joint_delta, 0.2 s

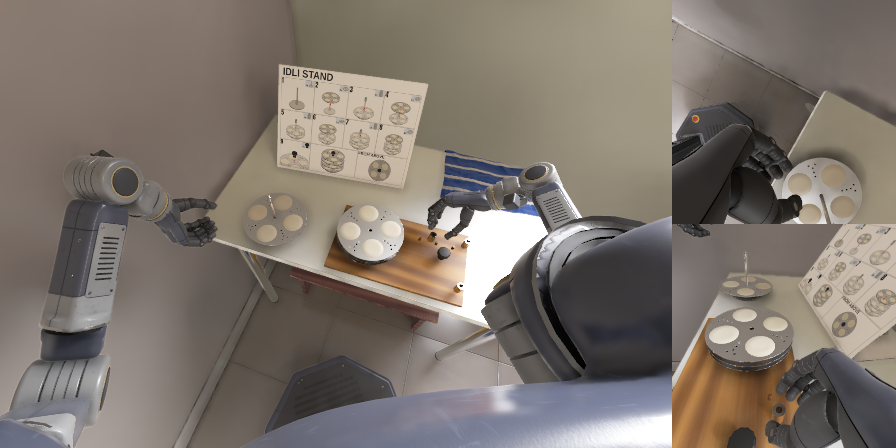R joints 90 50 -81 61 98 -83 -56, 375 -407 69, -25 43 -87, 87 50 0, 31, tips 15 24 125, 21 70 125, 4 70 125, -13 70 122, -28 72 109. L joints 34 42 -51 92 42 -102 147, 529 132 183, 41 -67 -61, 26 -56 79, 26, tips 15 -26 125, 21 -68 125, 4 -67 125, -13 -68 121, -28 -70 109. Torso joints 643. Base. Camera 99 -24 710, 50 -17 -85, -32 -95 0

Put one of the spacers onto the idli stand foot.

R493496500495498506498499t500500500i500500500m500500500r501500500l500500500 L500500500500500500500499t500500500i500500500m500500500r500501501l500500500 B500500500
